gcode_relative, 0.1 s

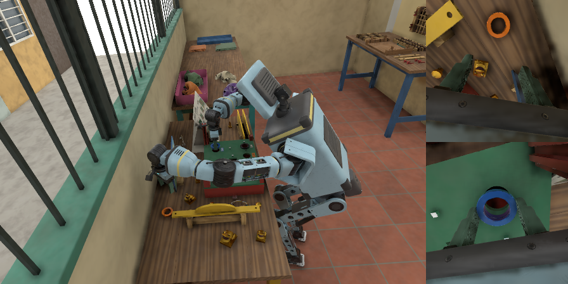R 534 9 121, 0 0 -100, 34 -94 0, 56. L 638 454 170, 0 -1 -100, 91 -42 1, 71. Base. Camera 63 1210 1065, 30 -75 -58, -94 -32 -8

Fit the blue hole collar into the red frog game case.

T1 G91 G1 X0.0 Y0.0 Z0.0 A0.0 B0.0 C0.0 S47.0
T2 G91 G1 X2.0 Y8.2 Z-19.0
